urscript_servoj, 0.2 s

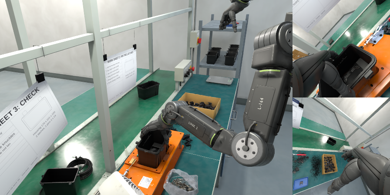R joints 139 8 -113 101 98 -67 89, 474 57 1345, 0 0 -100, 100 0 0, 81, tips 13 -10 103, 18 89 104, 3 90 105, -11 90 102, -24 88 86. L joints -25 22 28 112 15 -61 25, 346 478 937, 2 1 -100, -80 -60 -3, 81, tips 13 13 101, 18 -99 98, 3 -95 102, -11 -94 100, -23 -90 85. Torso joints 906. Camera -404 786 1502, 86 -31 -41, -35 -93 -3
servoj([2.4201, 0.1418, -1.9726, 1.7627, 1.7114, -1.1723, 1.5503]) # right
rq_move(0) # right
set_thumb([0.013, -0.010, 0.103]) # right
set_index([0.018, 0.089, 0.104]) # right
set_middle([0.003, 0.090, 0.105]) # right
set_ring([-0.011, 0.090, 0.102]) # right
set_little([-0.024, 0.088, 0.086]) # right
servoj([-0.4326, 0.3801, 0.4830, 1.9619, 0.2552, -1.0693, 0.4359]) # left
rq_move(0) # left
set_thumb([0.013, 0.013, 0.101]) # left
set_index([0.018, -0.099, 0.098]) # left
set_middle([0.003, -0.095, 0.102]) # left
set_ring([-0.011, -0.094, 0.100]) # left
set_little([-0.023, -0.090, 0.085]) # left
set_torso([0.906])

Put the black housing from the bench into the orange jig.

servoj([2.4204, 0.1425, -1.9727, 1.7636, 1.7112, -1.1721, 1.5506]) # right
servoj([-0.4391, 0.3715, 0.4807, 1.9661, 0.2477, -1.0632, 0.4376]) # left
set_thumb([0.010, 0.004, 0.103]) # left
set_index([0.018, -0.094, 0.100]) # left
set_middle([0.003, -0.089, 0.104]) # left
set_ring([-0.010, -0.088, 0.102]) # left
